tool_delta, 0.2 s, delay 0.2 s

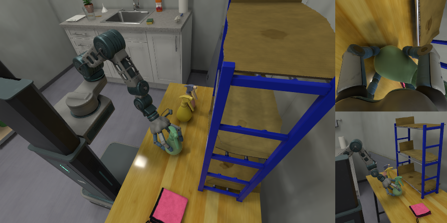R -30 723 451, 50 72 -48, -14 -49 -86, 86, tips 0 -52 157, 52 0 157, 0 53 157, -53 0 157. Camera 771, -5 73 68, 100 7 0

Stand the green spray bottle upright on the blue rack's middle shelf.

R529522461500500500485t500511498i484500497m500483497r517500497
